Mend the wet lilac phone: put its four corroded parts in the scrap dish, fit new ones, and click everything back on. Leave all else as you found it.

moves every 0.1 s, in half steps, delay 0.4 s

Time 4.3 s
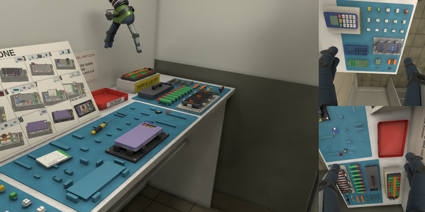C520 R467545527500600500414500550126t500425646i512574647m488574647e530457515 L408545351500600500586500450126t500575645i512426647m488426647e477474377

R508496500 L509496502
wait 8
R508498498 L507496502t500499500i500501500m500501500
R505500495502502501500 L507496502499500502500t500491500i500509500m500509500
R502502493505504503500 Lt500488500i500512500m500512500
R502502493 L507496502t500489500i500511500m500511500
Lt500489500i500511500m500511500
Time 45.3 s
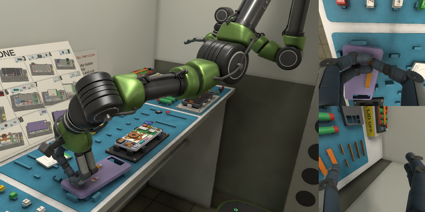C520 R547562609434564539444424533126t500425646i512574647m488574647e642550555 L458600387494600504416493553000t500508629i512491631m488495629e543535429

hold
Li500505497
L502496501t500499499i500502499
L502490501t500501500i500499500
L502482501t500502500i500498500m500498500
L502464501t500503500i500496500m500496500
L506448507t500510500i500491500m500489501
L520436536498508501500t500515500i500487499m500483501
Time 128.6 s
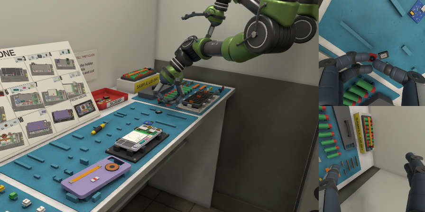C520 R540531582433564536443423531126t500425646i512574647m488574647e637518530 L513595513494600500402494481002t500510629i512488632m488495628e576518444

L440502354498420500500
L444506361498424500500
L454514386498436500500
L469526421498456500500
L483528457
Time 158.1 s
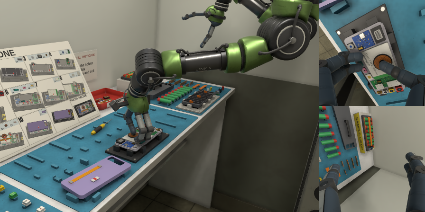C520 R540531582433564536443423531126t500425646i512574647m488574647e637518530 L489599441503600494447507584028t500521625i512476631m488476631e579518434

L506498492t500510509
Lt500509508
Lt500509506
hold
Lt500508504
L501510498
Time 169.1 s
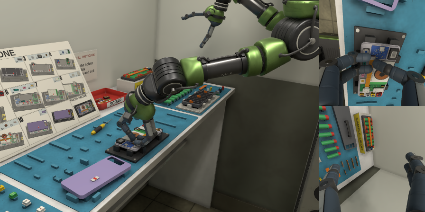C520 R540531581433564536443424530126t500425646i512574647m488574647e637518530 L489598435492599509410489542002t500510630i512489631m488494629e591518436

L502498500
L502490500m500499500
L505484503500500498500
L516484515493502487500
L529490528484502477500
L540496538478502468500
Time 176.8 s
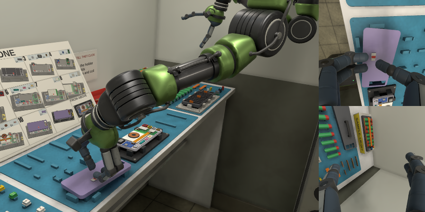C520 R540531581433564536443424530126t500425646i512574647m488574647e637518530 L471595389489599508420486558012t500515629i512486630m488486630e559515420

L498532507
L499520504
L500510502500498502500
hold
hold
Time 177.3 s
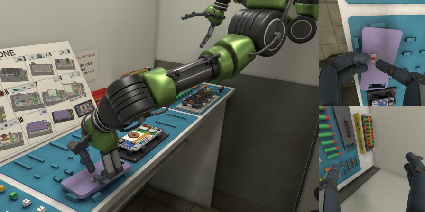C520 R540531581433564536443424530126t500425646i512574647m488574647e637518530 L470598389489599507419487557012t500515629i512486630m488486630e558514419

hold
hold
Lt500495500i500504500m500504500
L502498501
Lt500495500i500504500m500504500
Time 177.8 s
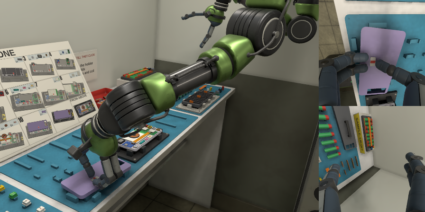C520 R540531581433564536443423530126t500425646i512574647m488574647e637518530 L470601390488599507418486556012t500515629i512486630m488486630e558514419

Lt500495500i500504500m500504500
Lt500495500i500504500m500504500
Lt500496500i500504500m500504500
Lt500498498i500501499m500501499
Lt500495495i500503497m500503497
L502498500t500492494i500505496m500505496
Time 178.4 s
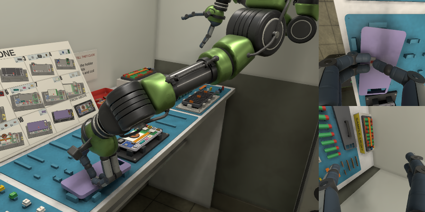C520 R540531581433564536443424530126t500425646i512574647m488574647e637518530 L470601390488599507418486556002t500509629i512490630m488491630e558514419

L502490500m500506497
L502474501i500506497
L503456503
L511446528
L523448571500496500500
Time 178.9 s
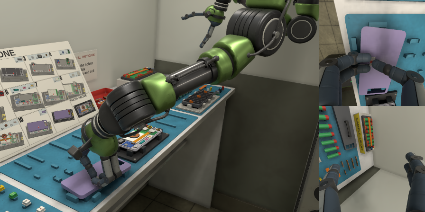C520 R540531581433564536443424530126t500425646i512574647m488574647e637518530 L470601390488599508418486556001t500509629i512491630m488491630e558514419

L536460617500494500500
L546476647500492500500
L552488664500492500500
L553494668500492500500
L553498670502492500500
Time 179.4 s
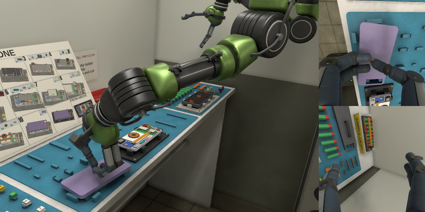C520 R540531581433564536443423530126t500425646i512574647m488574647e637518530 L471594393488599507418486556001t500509629i512491630m488491630e562516423

L553498670502492500500
L553502668502492501500
L552504662502492501500
L543512636
L529524596502496501500
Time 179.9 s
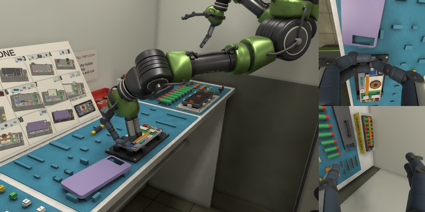C520 R540531582433564536443424530126t500425646i512574647m488574647e637518530 L480591423488599506415487551001t500509630i512491630m488491630e582519435

L517530555
L509526527
hold
hold
hold
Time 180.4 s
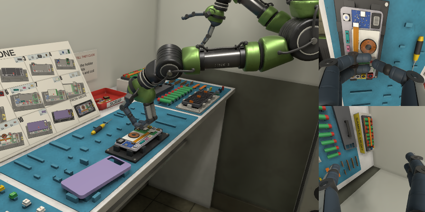C520 R540531582433564536443423530126t500425646i512574647m488574647e637518530 L488593452488599506413487547001t500509630i512491630m488491630e594518433

hold
hold
hold
L501500498
hold
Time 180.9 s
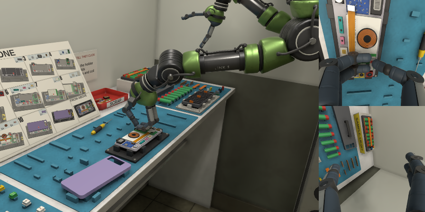C520 R540531581433564536443424530126t500425646i512574647m488574647e637518530 L489596456488599506413486547001t500509630i512491630m488491630e593518433

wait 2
L500502502496500491500
L499504502492500483500
L497508503489500480500
L498514500490500484500
L498516500493500489500
L502516500
L502516500
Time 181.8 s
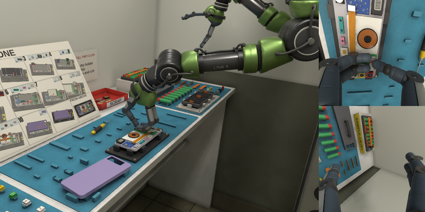C520 R540531581433564536443423530126t500425646i512574647m488574647e637518530 L489597456491599505412490547001t500509630i512491630m488491630e592518433

L502520500
L502522500
hold
L504510499
L504502499
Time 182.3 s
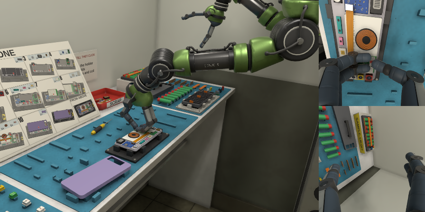C520 R540531581433564536443423530126t500425646i512574647m488574647e637518530 L489599456498600501412498547001t500508629i512490630m488490630e587518434

L504500499
hold
hold
hold
Lt500494497i500505498m500505498
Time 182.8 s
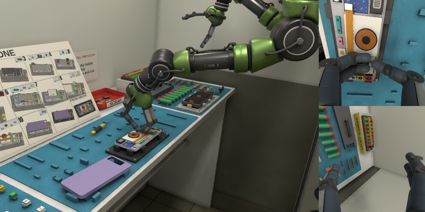C520 R540531581433564536443423530126t500425646i512574647m488574647e637518530 L489599456498600500412498547001t500508628i512490630m488490630e586518434

L502498500t500498499i500502499m500502499
L502494500t500501500i500499500m500499500
L502486500t500502500i500497500m500497500
L501468498t500504500i500496500m500496500
L500452492t500510500i500491500m500491500
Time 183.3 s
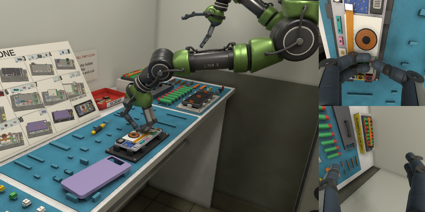C520 R540531581433564536443423530126t500425646i512574647m488574647e636519530 L489599456498600500412498547001t500508629i512490631m488490631e587518434

L493450471500502500500t500518501i500484500m500484500
L485458446t500524505i500477506m500477506
L478472425500504500500t500526516i500478515m500475516
L473484412500506498500t500525514i500477513m500475514
L472492408t500516509
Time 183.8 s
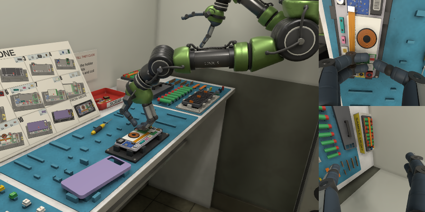C520 R540531581433564536443424530126t500425646i512574647m488574647e637518530 L489595456499600500412499547010t500513629i512486631m488486631e588518433

L471498406498506499500t500510503i500489503m500491502
L471498406498506499500
L471498406498506500500i500497501
L473498406498506500500
L473498406498506500500
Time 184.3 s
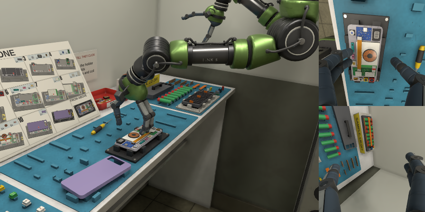C520 R540531581433564536443424530126t500425646i512574647m488574647e637518530 L485590443499600501413499549079t500549644i512454645m488452646e585518435

L473498406498506499500
L473498406500506498500
L471498406500506498500
L471498406498506499500
L472502408498506499500
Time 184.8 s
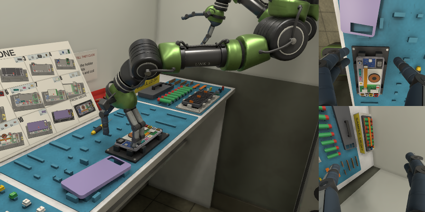C520 R540531581433564536443424530126t500425646i512574647m488574647e637518530 L479590425499600500415500553088t500553645i512448647m488448646e577518434

L475506412
L479518431
L487526454500502500500
L494526475
L499518488
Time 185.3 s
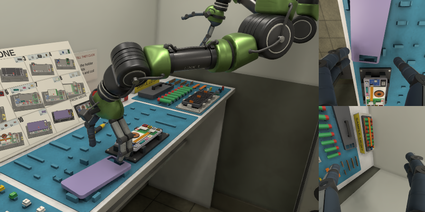C520 R540531581433564536443424530126t500425646i512574647m488574647e637518530 L473590407501600499417501556088t500553645i512448647m488448646e566517428

hold
hold
L502500500
hold
hold
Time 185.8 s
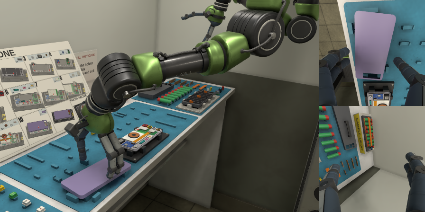C520 R540531581433564536443424530126t500425646i512574647m488574647e637518530 L470594397501600499418502558088t500553645i512448647m488448646e559515424

hold
L500512502498502500500
L500524502
L500532502
L502532501
L502522500
hold
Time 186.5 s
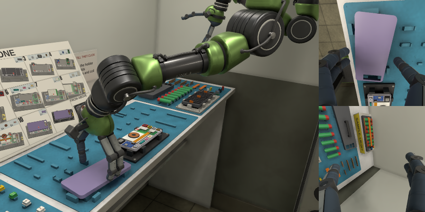C520 R540531581433564536443424530126t500425646i512574647m488574647e637518530 L470595397501600499418502558088t500553645i512448647m488448646e558515423

L504504499500500500500
hold
hold
L502498501
hold
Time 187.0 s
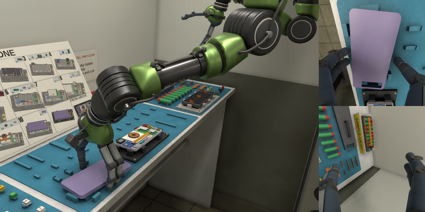C520 R540531581433564536443424530126t500425646i512574647m488574647e637518530 L470601397501600498419502558088t500553645i512448647m488448646e557514423

hold
hold
L502498501
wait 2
L502498501t500491499i500508499m500509499
Lt500488494i500512494m500513494
Lt500488492i500512492m500512492
Lt500494501i500505502m500505501
Lt500487503i500507504m500507504
Lt500481502i500513504m500513504
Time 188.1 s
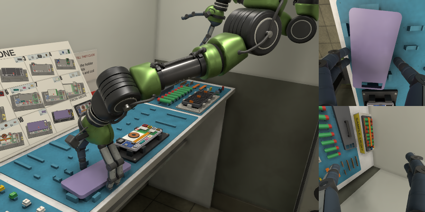C520 R540531581433564536443424530126t500425646i512574647m488574647e637518530 L470601397501600498419502558085t500551645i512450646m488450646e557514423

L502494501t500481499i500516500m500516500
L502488501t500482497i500517498m500517498
L502474501
L502454501
L512444524500498500500
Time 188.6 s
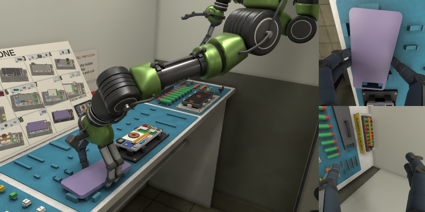C520 R540531581433564536443424530126t500425646i512574647m488574647e637518530 L470601397501600498419502558071t500543644i512455646m488456646e557514423

L528442563500496500500
L549454608500492500500
L562470639500490500500
L571484658500488500500
L572492664502488500500
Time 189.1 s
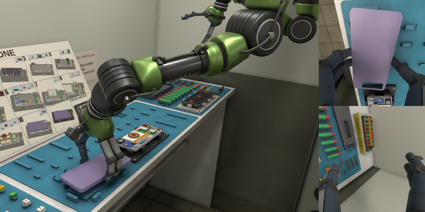C520 R540531581433564536443424530126t500425646i512574647m488574647e637518530 L470596398501600498419502558070t500544644i512456646m488457645e559515424

L572498664502488500500
L569502658502488500500
L561512631502490501500
L543526593
L527530553502496501500
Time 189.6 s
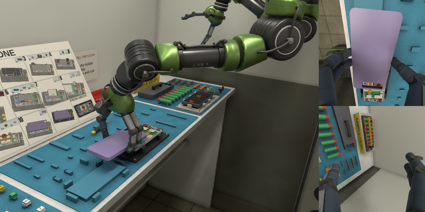C520 R540531581433564536443424530126t500425646i512574647m488574647e637518530 L480590422502600498415503553070t500544644i512456646m488457645e577518434

L512526526
L507516511
hold
hold
hold
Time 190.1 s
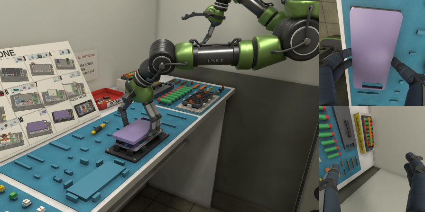C520 R540531581433564536443423530126t500425646i512574647m488574647e637518530 L491593446501600498412502548070t500544644i512456646m488457645e590518434

hold
hold
hold
L501500498
hold
hold
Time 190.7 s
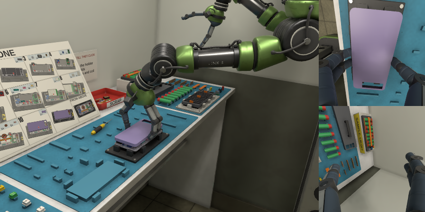C520 R540531581433564536443424530126t500425646i512574647m488574647e637518530 L491595447501600499412502547070t500544644i512456646m488457645e590518434

hold
L502508500498500499500
L504516499
L502516500
L502510500498500499500
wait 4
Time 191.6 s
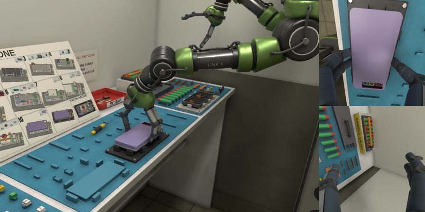C520 R540531581433564536443424530126t500425646i512574647m488574647e637518530 L491597447502600498412503547070t500544644i512456646m488457645e589518434

Lt500490499i500508499m500508499
Lt500499500i500500501m500500501
Lt500501502i500499501m500498501
Lt500503502i500498501m500498501
Lt500503501i500497500m500497500
Lm500498500
Lt500502500
hold
L502488500
L502470500
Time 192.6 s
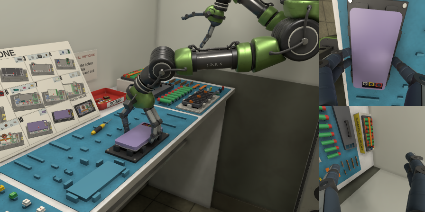C520 R540531581433564536443424530126t500425646i512574647m488574647e637518530 L491597447503600497412504547078t500548645i512453647m488453646e588518434

L515464492
L537470481502500501500
L560484467503500503500
L573492460505500505500
L565500464
L544506477
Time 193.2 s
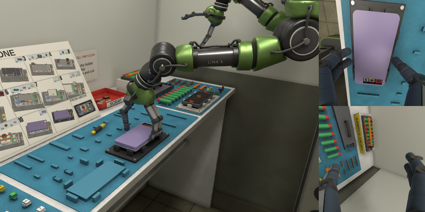C520 R540531581433564536443424530126t500425646i512574647m488574647e637518530 L492594447503600497412504547080t500549645i512452646m488452646e590518434

L522514489
L511520495
L505524497
L507528496
L507534496500500498500
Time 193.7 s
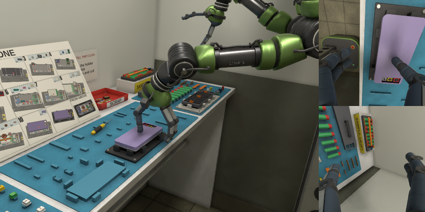C520 R540531581433564536443423530126t500425646i512574647m488574647e637518530 L503593441500600500412500547080t500549645i512452646m488452646e601516435

L507538496
L507538496t500500501
L505538497
L505528497t500500502
L501510498
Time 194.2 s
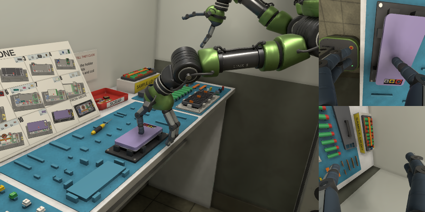C520 R541531582432564536443423531126t500425646i512574647m488574647e637518530 L503595441497600501412497547080t500549644i512452646m488452646e603516436

L500502498
L500502500t500499502
hold
hold
Lt500500501
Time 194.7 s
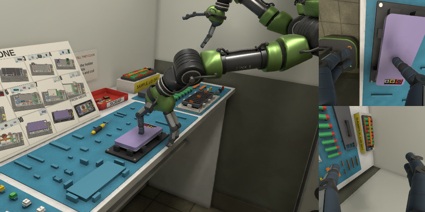C520 R541531582432564536443423530126t500425646i512574647m488574647e637518530 L504595440495600502412494547081t500550645i512452646m488452646e604516436

hold
hold
L500500498
L500490500
L500472500t500499500
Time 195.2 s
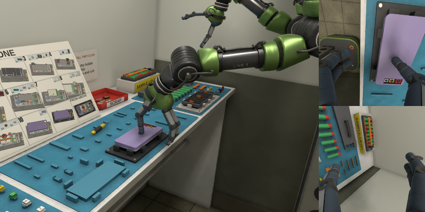C520 R540531582433564536443423530126t500425646i512574647m488574647e636519530 L503594441498600501412498547080t500549646i512452646m488452646e603516436

L500450500
L500420500t500500499
L502400500
L504400499
L502416500
L502446500
